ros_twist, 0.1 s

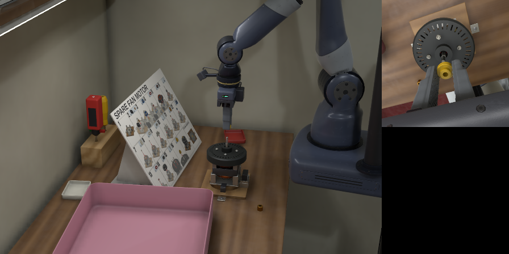R 363 108 206, 1 0 -100, 14 -99 0, 21. Base. Camera -75 1651 912, 31 -86 -41, -94 -34 0

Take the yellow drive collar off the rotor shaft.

twist: {linear: {x: 0.043, y: -0.095, z: -0.017}, angular: {x: 0.00, y: 0.00, z: 0.00}}
gripper: {position: 0.000}
cmd_vel: {linear: {x: 0.000, y: 0.000}, angular: {z: 0.00}}
